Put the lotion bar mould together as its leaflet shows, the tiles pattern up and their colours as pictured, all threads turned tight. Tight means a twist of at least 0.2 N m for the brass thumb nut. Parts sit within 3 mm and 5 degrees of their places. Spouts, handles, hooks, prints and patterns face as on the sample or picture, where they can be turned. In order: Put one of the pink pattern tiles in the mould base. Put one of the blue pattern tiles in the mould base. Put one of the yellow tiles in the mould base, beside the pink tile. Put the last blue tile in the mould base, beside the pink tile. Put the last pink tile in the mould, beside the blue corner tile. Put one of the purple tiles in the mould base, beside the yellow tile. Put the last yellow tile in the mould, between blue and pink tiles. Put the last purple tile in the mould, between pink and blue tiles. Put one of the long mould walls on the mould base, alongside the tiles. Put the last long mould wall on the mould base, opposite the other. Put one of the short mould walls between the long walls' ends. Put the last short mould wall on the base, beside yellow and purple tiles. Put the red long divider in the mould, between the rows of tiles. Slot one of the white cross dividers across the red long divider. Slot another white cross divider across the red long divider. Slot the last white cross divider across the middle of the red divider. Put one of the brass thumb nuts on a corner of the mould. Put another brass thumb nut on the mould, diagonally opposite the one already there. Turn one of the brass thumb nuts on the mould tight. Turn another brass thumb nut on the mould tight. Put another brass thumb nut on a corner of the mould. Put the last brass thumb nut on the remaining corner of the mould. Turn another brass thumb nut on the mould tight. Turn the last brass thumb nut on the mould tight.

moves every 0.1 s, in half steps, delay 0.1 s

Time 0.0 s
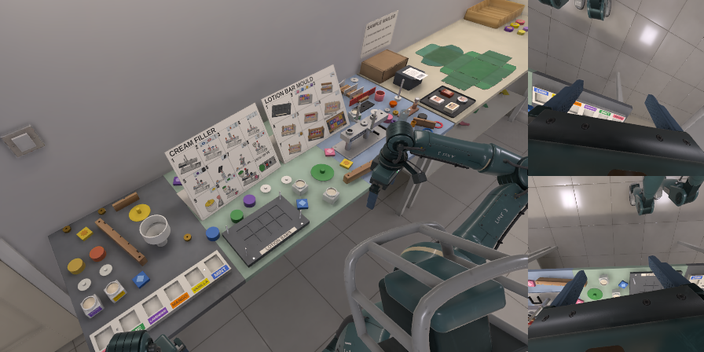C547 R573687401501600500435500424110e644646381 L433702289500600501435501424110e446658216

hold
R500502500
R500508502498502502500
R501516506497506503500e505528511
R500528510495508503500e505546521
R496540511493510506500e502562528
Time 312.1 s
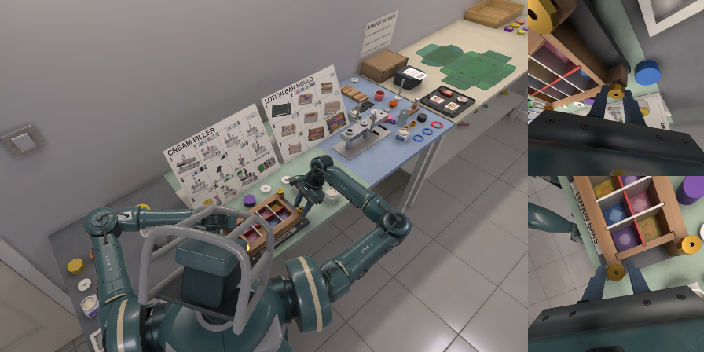C547 R518747432467592481451500587039e581702383 L450745419505588547401500511027e375685380

hold
hold
hold
hold
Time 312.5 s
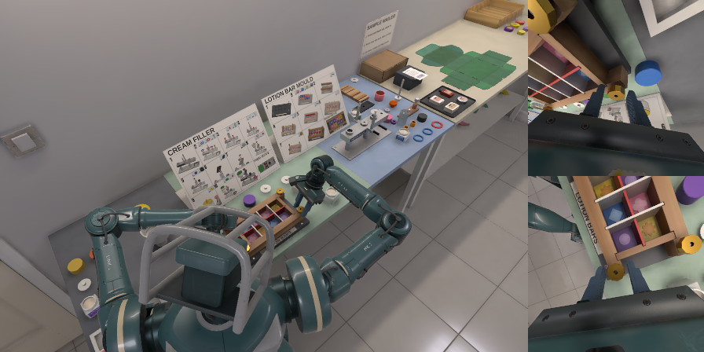C547 R518747432467592481451500587039e581702383 L450746420505588547401500511039e375685380

hold
R500492500502498500500 L500492500500498500500
R500484500502494498500 L500482498500494500500
R502478500503482497500 L498478498498480498500
R502478498505468495500 L496480501496464499500
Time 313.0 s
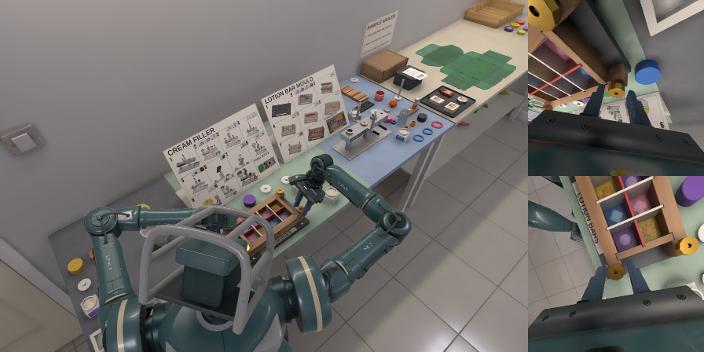C547 R518744432469593481447500585039e580701384 L450744419503588547400500507039e376683380

R503482497508452492500 L494484501494444499500
R504490499512440491500e482488521 L491490498493430497500
R504496499514432491500e482488521 L493496495493424495500
R504498499516426490500 L493500495493420495500
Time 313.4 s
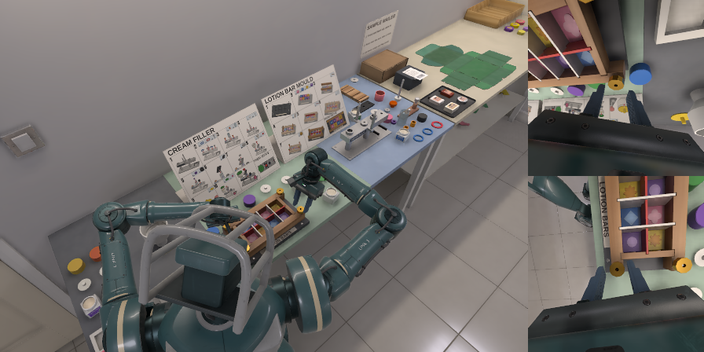C547 R519741432482596479419498558039e576699388 L449740419485591540407501462039e385681383

R504500501517426492500 L495502495493418495500
R502500502517426494500 L497502495495420495500
R500500502518426498500 L497502495495420495500
R498500502519428502500 L499500494496420493500e527492502
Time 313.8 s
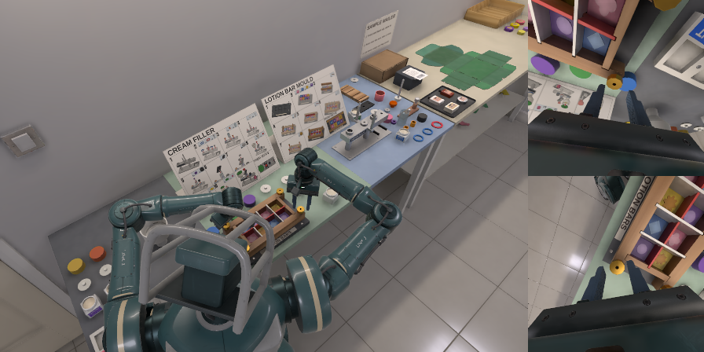C547 R519741432498599486400499504039e575699390 L448741418469593520447501415039e394683385

R499500504517436502500 L501500494498420492500e522482499
R500500502515444501500 L501500494498418492500
R498500502510460500500 L501502494500418492500
R498500502504476501500 L503502495503420493500
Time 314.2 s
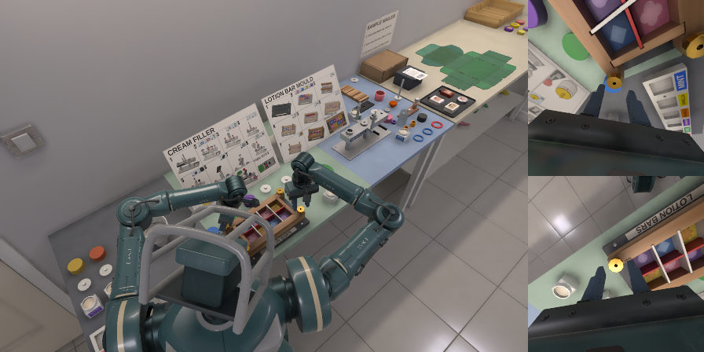C547 R519741432500600498409500458039e577699388 L448741417469595498507500400039e397682385

R500500500502490502500 L503500497503418493500
L505500497505420493500
R500500500500500500500 L505500497506420492500
L504500499507418494500e481496496
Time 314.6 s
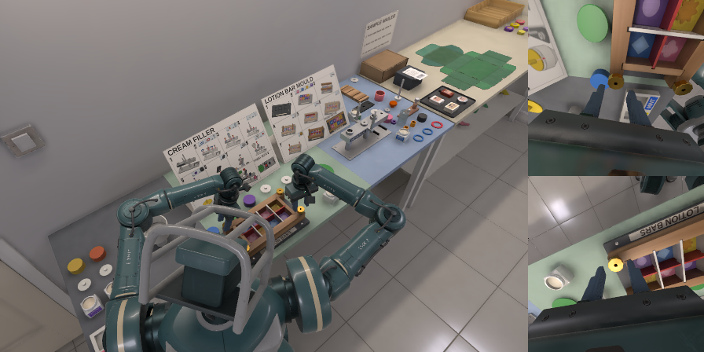C547 R519741432500600500412500452039e577699387 L449741416480597485564501423039e395684385

L504500501505418497500
L504500501507418496500
L504500501508418498500
L504500501508420500500
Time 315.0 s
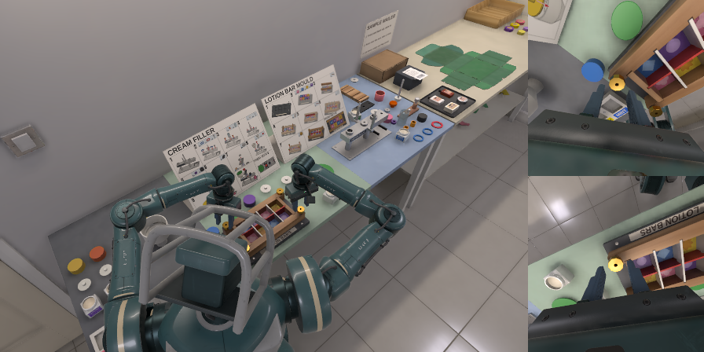C547 R519741433500600500412500452039e577699387 L450741416495598482597501476039e390682384

L503500503508420500500
L503500503508420500500
L503500503509418502500
L501498504507418505500
